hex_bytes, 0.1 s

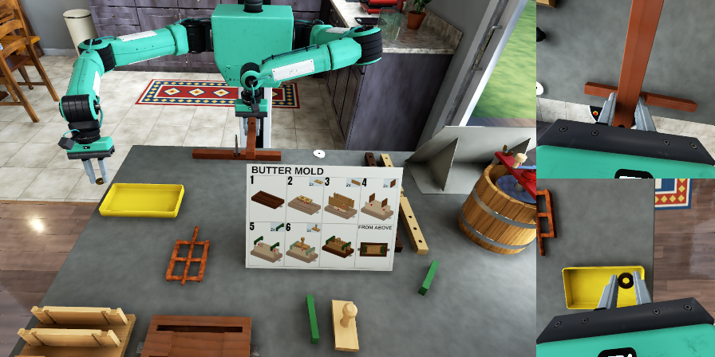R -486 619 703, 3 97 -25, -99 0 -14, 25. L -45 622 977, 0 100 0, -100 0 0, 29. Base. Camera 787, 1 65 76, 100 -2 0

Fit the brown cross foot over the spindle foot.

800800800800800800FFF7A9917843800800800FFF800800800
